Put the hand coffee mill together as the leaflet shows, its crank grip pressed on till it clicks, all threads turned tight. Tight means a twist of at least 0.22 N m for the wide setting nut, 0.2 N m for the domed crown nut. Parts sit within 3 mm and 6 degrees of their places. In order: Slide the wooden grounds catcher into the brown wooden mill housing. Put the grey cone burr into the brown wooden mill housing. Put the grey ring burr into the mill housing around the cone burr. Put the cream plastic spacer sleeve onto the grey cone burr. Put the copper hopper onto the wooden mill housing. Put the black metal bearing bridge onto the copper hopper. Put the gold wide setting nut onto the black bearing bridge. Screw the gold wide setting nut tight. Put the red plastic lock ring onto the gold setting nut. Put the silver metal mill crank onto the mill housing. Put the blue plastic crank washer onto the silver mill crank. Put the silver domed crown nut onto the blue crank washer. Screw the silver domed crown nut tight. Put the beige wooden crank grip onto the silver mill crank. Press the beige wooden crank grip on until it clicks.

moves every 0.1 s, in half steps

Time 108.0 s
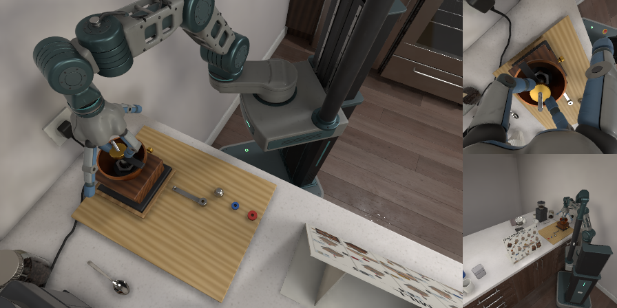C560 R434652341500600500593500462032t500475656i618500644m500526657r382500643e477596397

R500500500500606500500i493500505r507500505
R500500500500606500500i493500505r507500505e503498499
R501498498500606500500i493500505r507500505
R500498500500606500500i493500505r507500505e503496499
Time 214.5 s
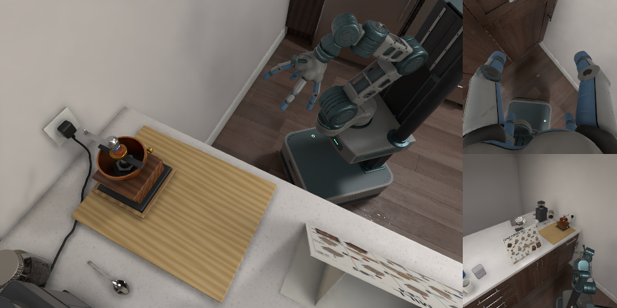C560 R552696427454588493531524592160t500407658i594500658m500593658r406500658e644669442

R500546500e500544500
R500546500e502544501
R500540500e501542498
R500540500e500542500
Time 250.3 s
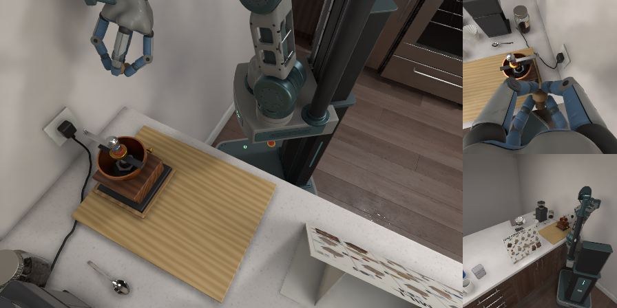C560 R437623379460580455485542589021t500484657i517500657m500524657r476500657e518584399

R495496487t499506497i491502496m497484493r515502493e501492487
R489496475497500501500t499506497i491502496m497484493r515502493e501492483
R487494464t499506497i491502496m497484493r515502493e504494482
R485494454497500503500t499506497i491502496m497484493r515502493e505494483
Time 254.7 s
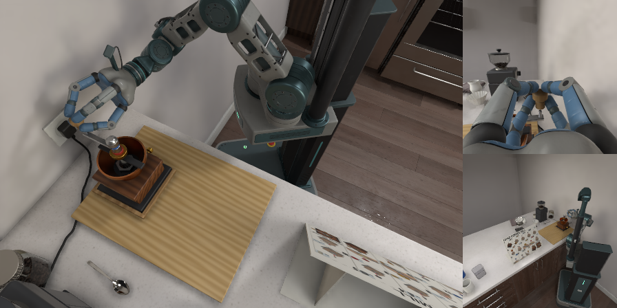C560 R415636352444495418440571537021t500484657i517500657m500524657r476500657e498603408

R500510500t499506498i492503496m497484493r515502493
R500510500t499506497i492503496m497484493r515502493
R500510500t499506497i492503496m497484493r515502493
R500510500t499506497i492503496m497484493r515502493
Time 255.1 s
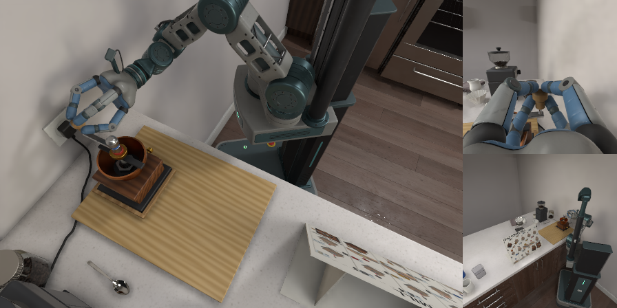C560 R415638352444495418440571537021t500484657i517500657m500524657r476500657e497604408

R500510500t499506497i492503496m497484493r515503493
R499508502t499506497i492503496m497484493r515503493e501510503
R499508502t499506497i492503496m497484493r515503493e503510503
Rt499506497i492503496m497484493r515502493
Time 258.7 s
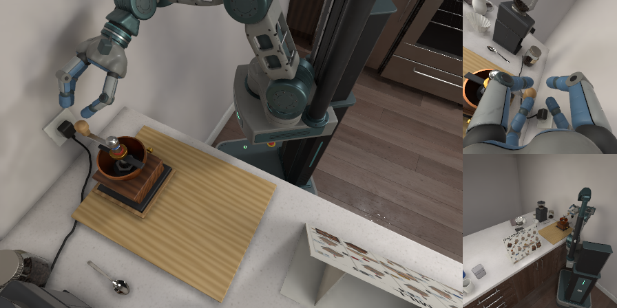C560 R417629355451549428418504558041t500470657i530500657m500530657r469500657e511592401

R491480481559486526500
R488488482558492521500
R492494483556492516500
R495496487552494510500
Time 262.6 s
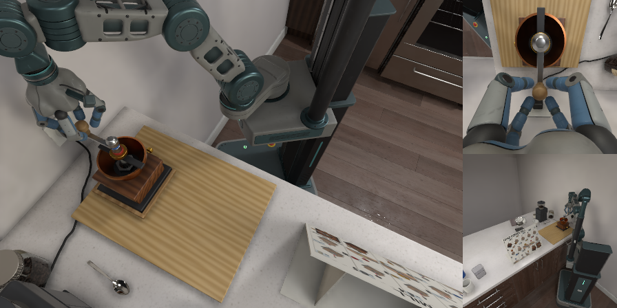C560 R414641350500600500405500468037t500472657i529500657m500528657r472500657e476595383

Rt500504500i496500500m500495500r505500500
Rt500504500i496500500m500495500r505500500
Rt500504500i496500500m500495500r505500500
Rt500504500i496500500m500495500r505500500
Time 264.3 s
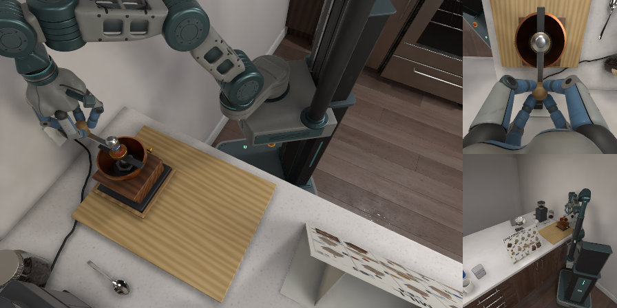C560 R414641350500600500405500468023t500479657i521500657m500521657r479500657e476595383

R500508500t500512494i482500491m500480490r520500490
R500510500t500513493i480500490m500477488r522500488
R500512500t500515492i478500488m500475486r525500486
R500514500t500514493
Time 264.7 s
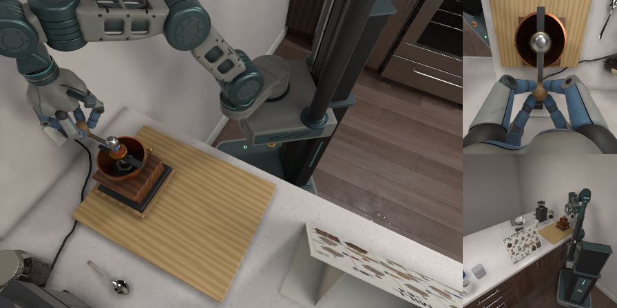C560 R414642351499600500405499468022t500479656i521500656m500521657r479500657e476595383

R500516500r524500487
R498518499i479500489
R498520499i478500488
R498500499500500500500
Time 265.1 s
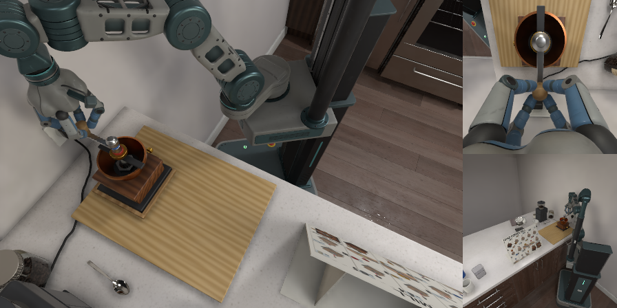C560 R414642351499600500405499468022t500479656i521500656m500521657r479500657e476595384

R498500499501500498500
R500502500
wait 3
R500500500
R500498500
R500496500t500512494i481500490m500479489r521500489
Rt500510496i485500493m500483492r517500492
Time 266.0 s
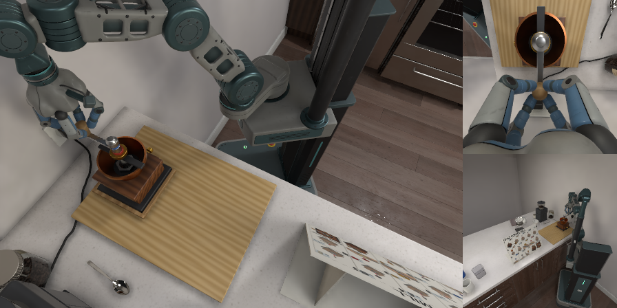C560 R414642351500600500405500468023t500479657i521500657m500521657r479500657e476595383

hold
hold
Rm500482491r518500491
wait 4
R500494500
hold
Rt500512495i483500492m500481491r519500491
Rt500513494i481500490m500479489r521500489
Rt500515492i479500488m500477487r523500487
Ri478500487m500476486r525500486
R500500500t500515492
Ri478500488
hold
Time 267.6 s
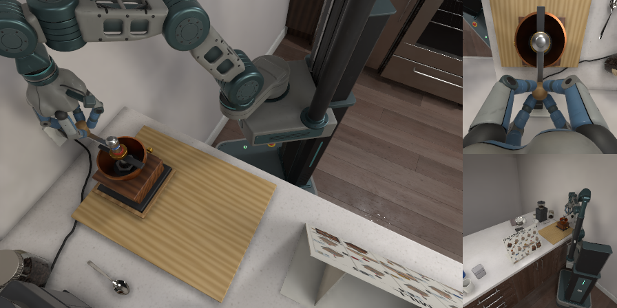C560 R414642351500600500405500468023t500479657i521500657m500521657r479500657e476595383

hold
Rt500509496i486500494m500485493r515500493
Rt500502499i498500499m500497499r503500499
Rt500498500i502500500m500502500r498500500
Rt500496500i504500500m500504500r496500500
Rt500492500i508500500m500509500r491500500
Rt500490500i510500500m500511499r489500499
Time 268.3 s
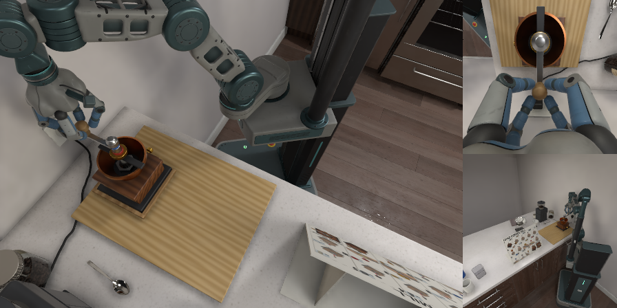C560 R414642350500600500405500468036t500472657i527500657m500527658r473500658e476595383

Rt500493501m500508500r492500500
hold
Ri501500500r499500500
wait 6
R502464501
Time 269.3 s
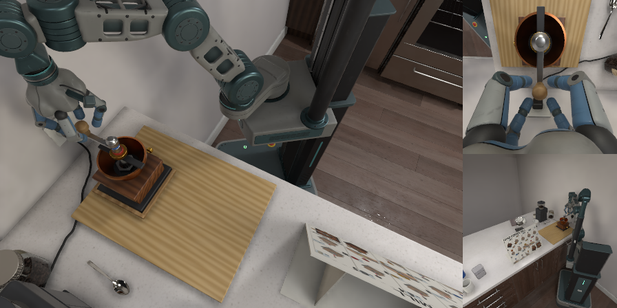C560 R414642350500600500405500468047t500467658i533500657m500533658r467500657e476595383

R507430503499502502500
R532432512495508507500
R560454518491516516500
R584470522489522521500
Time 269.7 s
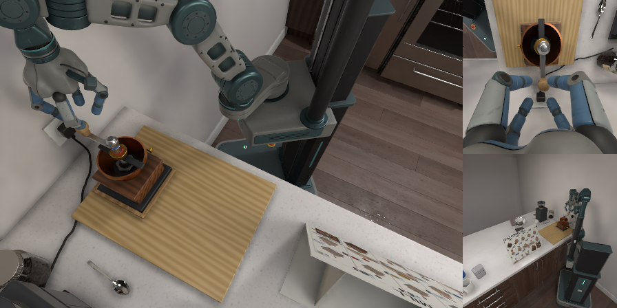C560 R420630352494600497404493474047t500467658i533500657m500533658r467500657e483591386

R592478525486524522500
R588482528484524521500
R588484528484524521500
R591482527484524521500
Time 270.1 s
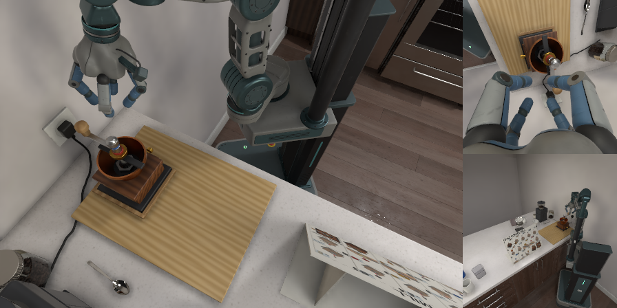C560 R438626357476596488403475493047t500467658i533500657m500533658r467500657e515586396

R593482528484522521500
R590482529483522519500
R582484527482522516500
R551492518489514510500
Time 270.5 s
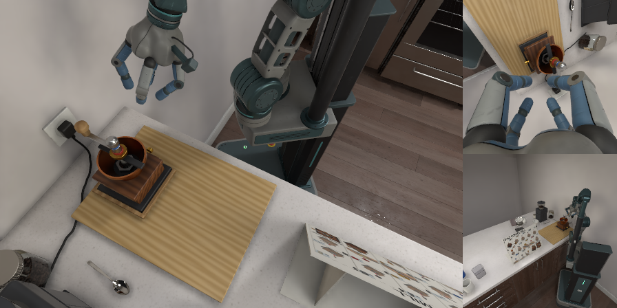C560 R457622362459589480409461513047t500467658i533500657m500533658r467500657e543591405

R518498508
hold
hold
hold
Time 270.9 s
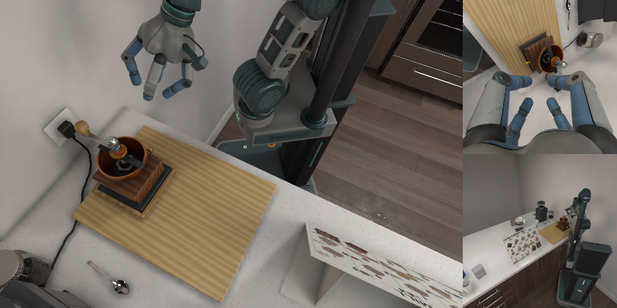C560 R459622363457588480410460516047t500467658i533500657m500533658r467500657e546593405

hold
hold
hold
hold
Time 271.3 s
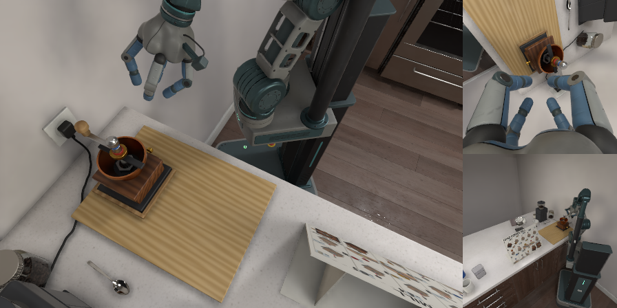C560 R459622363458588480410460515047t500467658i533500657m500533658r467500657e546592405

hold
hold
hold
hold
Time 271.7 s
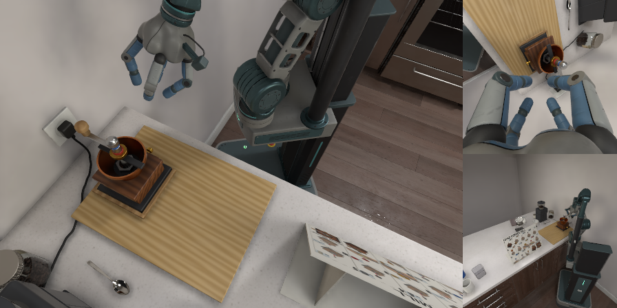C560 R459621363458588480410460515047t500467658i533500657m500533658r467500657e546592405

hold
hold
hold
hold
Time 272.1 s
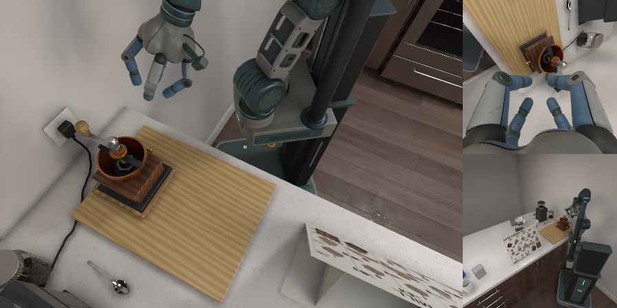C560 R459621363458588480410460515047t500467658i533500657m500533658r467500657e546592405

done
